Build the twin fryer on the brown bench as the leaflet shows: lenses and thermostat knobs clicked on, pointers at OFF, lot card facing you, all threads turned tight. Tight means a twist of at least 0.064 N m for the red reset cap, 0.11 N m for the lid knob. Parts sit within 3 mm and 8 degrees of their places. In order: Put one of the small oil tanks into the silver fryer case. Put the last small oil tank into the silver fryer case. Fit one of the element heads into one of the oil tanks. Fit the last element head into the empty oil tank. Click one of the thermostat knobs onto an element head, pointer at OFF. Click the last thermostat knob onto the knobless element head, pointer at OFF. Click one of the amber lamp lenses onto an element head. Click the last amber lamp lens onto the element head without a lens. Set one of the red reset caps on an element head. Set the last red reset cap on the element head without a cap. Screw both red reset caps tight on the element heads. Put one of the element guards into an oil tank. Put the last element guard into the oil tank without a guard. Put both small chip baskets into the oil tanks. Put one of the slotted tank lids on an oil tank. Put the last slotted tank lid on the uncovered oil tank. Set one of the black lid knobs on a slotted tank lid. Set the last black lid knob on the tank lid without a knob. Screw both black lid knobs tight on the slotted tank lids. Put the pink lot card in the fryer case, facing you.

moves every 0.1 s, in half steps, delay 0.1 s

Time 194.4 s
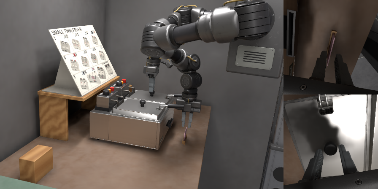C517 R517600608500600500481500402032e554508649 L558633567501600500596499473018e512534538

R529432536500456500500e529424536 L502518501
R547446558500430500500 L502520501e505524491
R562466579500408500500 L502522501e503532484
R568478585500400500500 L499514502e503528484
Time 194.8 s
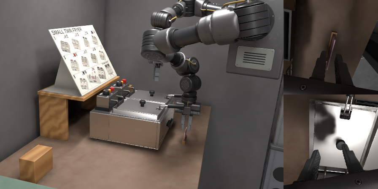C517 R524589617499600500522500402044e562495659 L558637567501600500596499473018e513539537

R569488588501396498500 L500510500
R570490586501394498500
R565492582501398498500
R560492577500408500500
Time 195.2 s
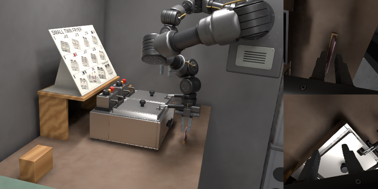C517 R538587634500600500579500439044e577491673 L558638567501600500596499473018e513541536

R547494560500428500500
R533496541501450498500
R516498517501474498500 L498502499
R505500506 L498504499502500501482
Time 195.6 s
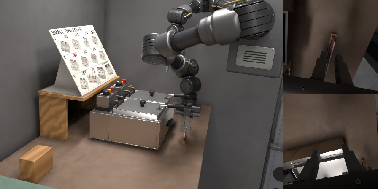C517 R545586643500600500596500472044e586490679 L558638567501600500596499473018e513541536

hold
L501502498
hold
hold
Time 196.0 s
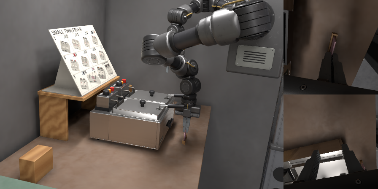C517 R545586643500600500596500473044e586490679 L558638567500600501596500473001e513541536

hold
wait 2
L500482500
L500460500
L499426502
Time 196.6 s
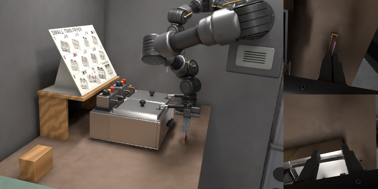C517 R545586643500600500596500472044e586490679 L558636567500600501596500473001e512539536

L496404505
L484394518499502502500e485402523
L467400532e485386521
L445418544499500504500e488402511
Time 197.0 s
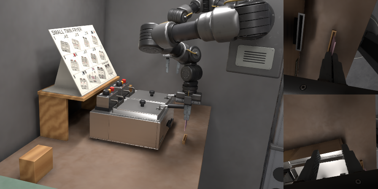C517 R545586643500600500596500472044e586491679 L556619569500600501596500473001e509522539

L429442548e487434496
L434486539501498504500e488472490
L448522528e494506492
L473546513e501534496
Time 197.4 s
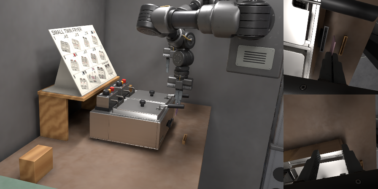C517 R545586643500600500596500472044e586491679 L544610577497600501596503473001e507515538

L490550505e505548497
L499534502e503536497
L500514500e499516496
Le499504498
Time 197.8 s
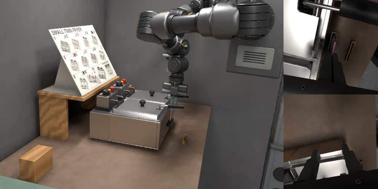C517 R545586643500600500596500472044e586491679 L541618579497600501596503473001e508521538

hold
hold
L502506501502502501500
L502514499
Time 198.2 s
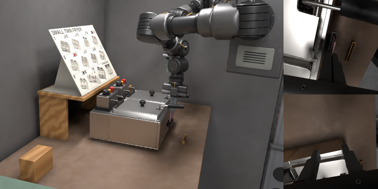C517 R545586643500600500596500472044e586491679 L541618578497600501596503473001e508521538

L502520499501502502500
L501520498
L500518500
L500516500
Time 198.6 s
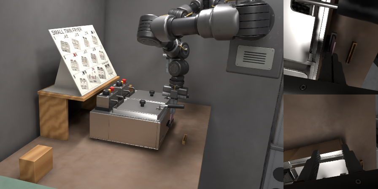C517 R545586643500600500596500472044e586491679 L542621578496600502596504472001e508524538

L500510500
hold
hold
L501500498500500500510
L501500498500500500507
